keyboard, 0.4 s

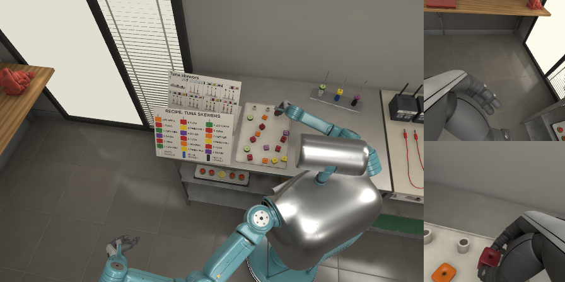R 299 1371 1032, -42 89 19, 42 0 91, 12, tips 15 27 124, 16 65 125, 7 44 67. L -367 1093 257, 41 67 62, 90 -42 -14, 36, tips 15 -21 125, 21 -72 126, 4 -72 125. Base. Camera 1433, -5 85 52, 100 6 0

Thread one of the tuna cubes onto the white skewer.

R> d67 r54 w29 x12 middle 0 0 -3
